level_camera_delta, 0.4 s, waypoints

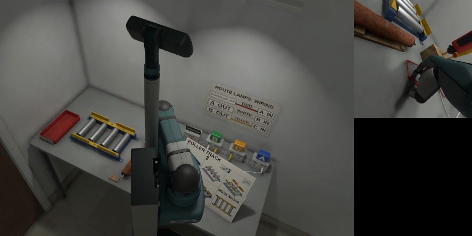R -33 1476 948, 8 100 4, -40 0 92, 1, tips 18 34 106, 19 56 108, 7 44 64. Base. Camera 1473, 5 73 68, 100 -7 0

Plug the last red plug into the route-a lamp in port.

R500474500500500500499t500505498i501494497m500501498
